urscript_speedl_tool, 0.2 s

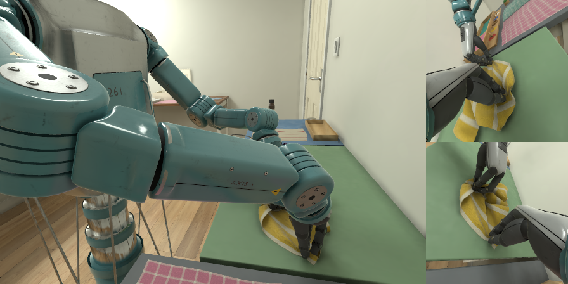R 160 336 362, 0 100 0, 68 0 74, 0, tips 14 38 126, 21 50 125, 4 48 126. L 136 336 509, 1 100 -2, -25 3 97, 0, tips 15 -37 126, 22 -48 125, 4 -49 125. Base. Camera 1132, -2 30 95, 100 6 0

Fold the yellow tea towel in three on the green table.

speedl(in_tool([0.002, -0.001, -0.027, 0.00, 0.00, 0.00]), a=5) # right
rq_move(255) # right
set_thumb([0.000, 0.000, 0.000]) # right
set_index([0.000, 0.000, 0.000]) # right
set_middle([0.000, 0.000, 0.000]) # right
speedl(in_tool([-0.002, -0.002, -0.031, 0.00, 0.00, 0.00]), a=5) # left
rq_move(255) # left
set_thumb([0.000, 0.000, 0.000]) # left
set_index([0.000, 0.000, 0.000]) # left
set_middle([-0.001, 0.005, 0.001]) # left
set_base([0.000, 0.000, 0.00])
